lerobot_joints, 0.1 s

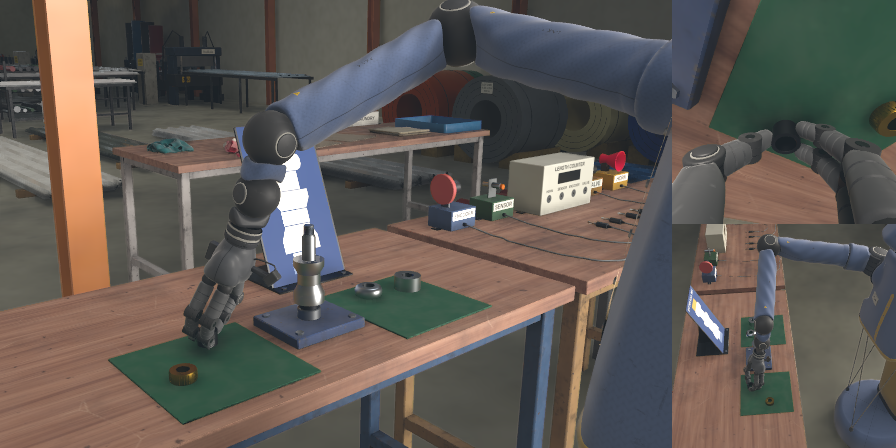R joints 104 19 -117 100 -54 -8 62, 839 40 28, 32 15 -94, -32 95 4, 26, tips 0 -25 176, 15 24 178, -15 24 178. Torso joints 646. Base. Camera -11 777 508, 59 -76 -25, -79 -61 1
{"j1.pos": 103.7, "j2.pos": 18.6, "j3.pos": -117.5, "j4.pos": 100.0, "j5.pos": -53.7, "j6.pos": -8.5, "j7.pos": 61.9, "grip.pos": 17, "thumb_x.pos": 0.0, "thumb_y.pos": -24.6, "thumb_z.pos": 175.9, "index_x.pos": 15.2, "index_y.pos": 23.6, "index_z.pos": 177.7, "middle_x.pos": -15.2, "middle_y.pos": 24.5, "middle_z.pos": 177.6, "t1.pos": 646.0, "forward.pos": 0.0, "left.pos": 0.0, "turn_left.pos": 0.0}

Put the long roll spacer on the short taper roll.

{"j1.pos": 103.8, "j2.pos": 18.8, "j3.pos": -117.5, "j4.pos": 100.0, "j5.pos": -53.4, "j6.pos": -8.3, "j7.pos": 60.9, "grip.pos": 7, "thumb_x.pos": 0.0, "thumb_y.pos": -16.5, "thumb_z.pos": 173.3, "index_x.pos": 15.2, "index_y.pos": 15.9, "index_z.pos": 175.4, "middle_x.pos": -15.2, "middle_y.pos": 16.7, "middle_z.pos": 175.4, "t1.pos": 646.1, "forward.pos": 0.0, "left.pos": 0.0, "turn_left.pos": 0.0}
